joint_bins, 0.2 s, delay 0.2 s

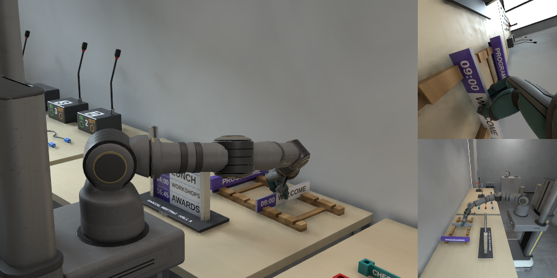R joints 33 92 72 53 -41 41 -99, 675 57 34, 48 -2 -88, 6 100 2, 6, tips 13 29 105, 20 48 105, 6 48 105. Torso joints 532. Base. Camera -556 -958 698, 65 70 -30, 74 -68 1

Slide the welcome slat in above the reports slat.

129 125 128 130 128 128 130 0 129 135 126 128 128 127 128 125 127 128 128 128 128
